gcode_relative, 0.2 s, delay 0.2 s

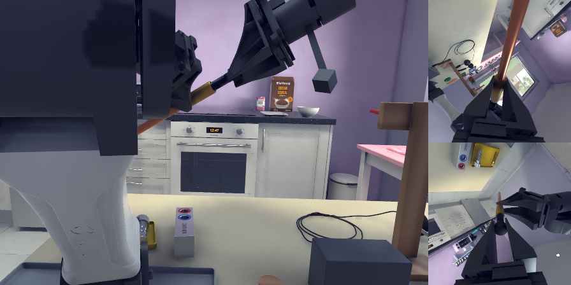R 285 164 304, 29 83 -48, -76 50 41, 23. L 318 253 260, 63 -67 -39, 66 20 72, 21. Camera -198 197 288, 98 0 -19, 1 -100 3

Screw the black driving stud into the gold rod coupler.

T1 G91 G1 X-0.8 Y2.5 Z2.2 A5.5 B21.3 C-11.3 S12.8
T2 G91 G1 X0.2 Y0.4 Z-0.1 A0.5 B-0.3 C0.0 S11.3
